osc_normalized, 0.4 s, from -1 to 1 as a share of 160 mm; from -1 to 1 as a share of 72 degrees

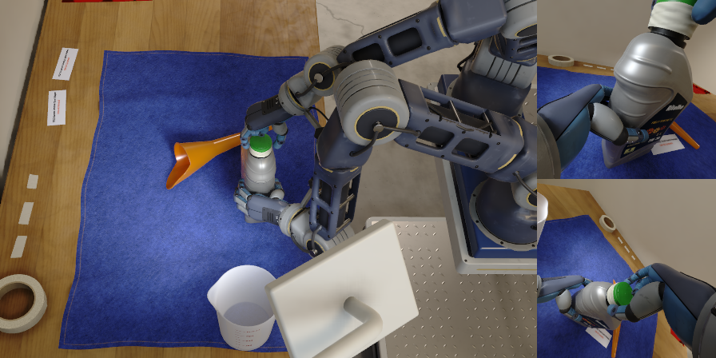R 677 28 245, 0 -1 -100, 100 2 0, 27, tips 13 14 104, 13 69 105, 5 37 62, -9 34 56. L 679 29 106, 10 -90 -43, -99 -11 0, 53, tips 13 -6 104, 18 -72 105, 4 -73 105, -10 -73 102. Camera 732 769 1250, -5 -55 -83, -100 2 5

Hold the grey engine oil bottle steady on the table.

[0.000, 0.000, 0.000, 0.000, 0.000, 0.000, 0.45, 0.001, 0.021, 0.000, 0.000, 0.000, 0.000, 0.000, 0.000, 0.000, 0.000, 0.000, 0.000, 0.000, 0.000, 0.000, 0.000, 0.000, 0.000, 0.05, 0.000, 0.000, 0.000, 0.000, 0.000, 0.000, 0.000, 0.000, 0.000, 0.000, 0.000, 0.000]
